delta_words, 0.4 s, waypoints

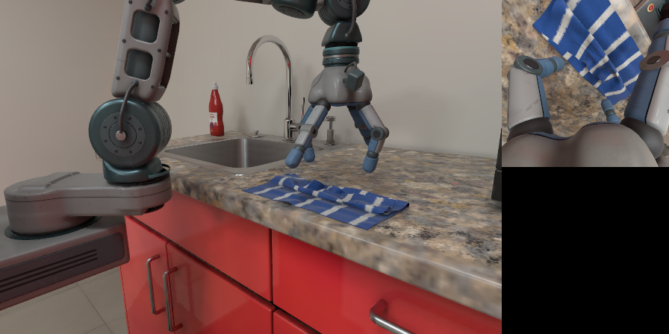R 152 124 573, 0 100 0, -68 0 74, 101, tips 0 -60 157, 124 0 138, 0 60 157, -124 0 138. Camera 1096, -1 23 97, 100 3 0

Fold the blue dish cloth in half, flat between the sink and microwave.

R right 1 tipaway 0 close 15t500512500i500500500m500491500r500500500
